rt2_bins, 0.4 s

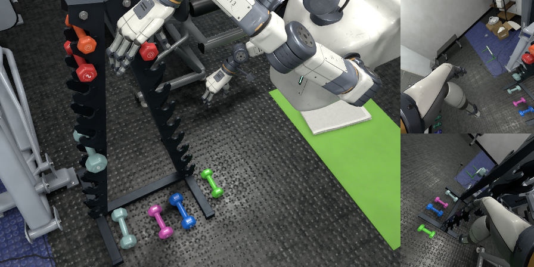R 162 -268 732, -4 -1 -100, 100 4 -4, 63, tips 15 8 124, 24 86 125, 6 86 125, -10 40 66, -21 39 59. L 530 -37 1333, 0 0 -100, -100 0 0, 96, tips 15 12 123, 21 -106 124, 4 -106 125, -13 -107 122, -28 -104 102. Camera 707 514 1872, -29 -48 -83, -88 48 3

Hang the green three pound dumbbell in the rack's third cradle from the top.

0 115 139 115 127 126 116 87 128 128 128 128 128 128 128 128 128 128 128 128 128 128 128 128 128 128 128 128 128 0 128 128 128 128 128 128 128 128 128 128 128 128 128 128 128
